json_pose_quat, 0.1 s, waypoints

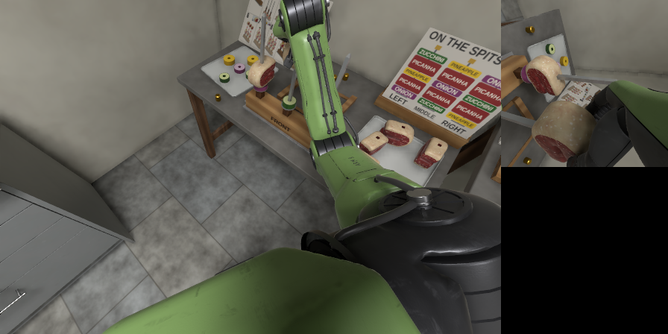R 610 -392 357, 18 -74 -65, 94 32 -11, 48, tips 15 13 124, 21 76 126, 4 77 126, -13 75 121. Base. Camera 112 -27 713, 46 -20 -87, -40 -92 0
{"arm": {"position": [0.610, -0.392, 0.357], "rotation": [0.310, 0.508, 0.751, -0.284], "gripper": 0.048, "thumb": [0.015, 0.013, 0.124], "index": [0.021, 0.076, 0.126], "middle": [0.004, 0.077, 0.126], "ring": [-0.013, 0.075, 0.121]}, "base": [0.000, 0.000, 0.000]}

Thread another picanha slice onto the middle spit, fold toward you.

{"arm": {"position": [0.609, -0.391, 0.323], "rotation": [0.312, 0.504, 0.755, -0.281], "gripper": 0.034, "thumb": [0.014, 0.026, 0.123], "index": [0.021, 0.068, 0.125], "middle": [0.004, 0.073, 0.125]}}
